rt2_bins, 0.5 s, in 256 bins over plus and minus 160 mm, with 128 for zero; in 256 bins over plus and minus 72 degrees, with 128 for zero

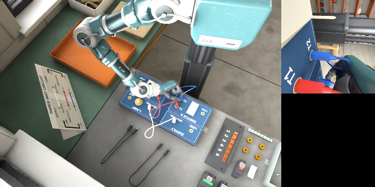R 134 -68 53, 26 76 -59, -91 40 12, 4, tips 11 36 122, 15 66 125, 7 45 63, -10 43 56, -22 42 51. Base. Camera 634 -103 1113, -41 -13 -90, -21 98 -5

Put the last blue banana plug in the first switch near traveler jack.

0 123 114 135 128 128 128 215 131 120 129 128 129 128 128 128 135 128 125 133 128 126 133 128 128 128
